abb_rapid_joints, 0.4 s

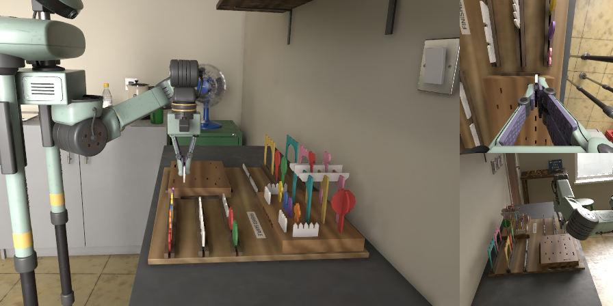R joints -49 104 62 132 61 99 2, 514 -113 96, 1 -1 -100, -100 2 -1, 4. Torso joints 601. Base. Camera 501 -1075 386, 13 96 -25, 99 -13 3
MoveAbsJ [-49.1,104.1,62.4,132.1,61.0,99.3,1.9], vmax, fine, tool0;
g_MoveTo 3.6;
Set_torso [601.3];
Set_base [0.0,0.0,0.0];

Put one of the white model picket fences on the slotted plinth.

MoveAbsJ [-60.0,103.7,59.9,138.1,58.0,98.5,6.6], vmax, fine, tool0;
g_MoveTo 0.4;
Set_base [-0.1,-0.2,0.0];
